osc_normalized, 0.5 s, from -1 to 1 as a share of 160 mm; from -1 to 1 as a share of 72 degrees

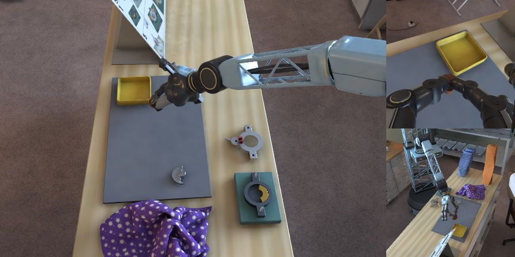R 1097 -92 96, 71 3 -70, 11 -99 7, 0, tips 0 -14 175, 30 94 176, 0 9 177, -30 95 176. Camera 583 498 952, 33 -51 -80, -83 -56 2

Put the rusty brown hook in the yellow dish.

[0.400, -0.085, -0.023, 0.005, 0.001, -0.016, 1.00, 0.000, 0.000, 0.000, 0.000, 0.000, 0.000, 0.000, 0.000, 0.000, 0.000, 0.000, 0.000]
